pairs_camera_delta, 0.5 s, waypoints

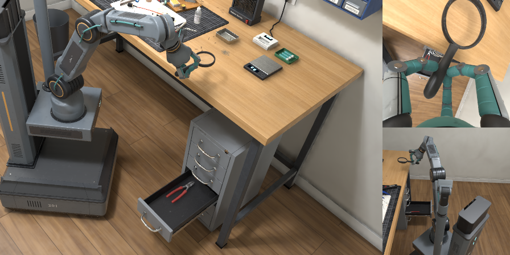R -7 -215 1546, 36 44 82, 67 49 -56, 13, tips 0 -24 132, 5 7 131, -8 7 130. Camera 1912, 13 -70 -70

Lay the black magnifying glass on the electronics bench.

position x=+70 y=-37 z=+101 rotation rx=-3.8 ry=-2.7 rz=+3.0 grip=-13 thumb thumb_x=+0 thumb_y=+20 thumb_z=-14 index index_x=-4 index_y=-19 index_z=-11 middle middle_x=+5 middle_y=-14 middle_z=-8
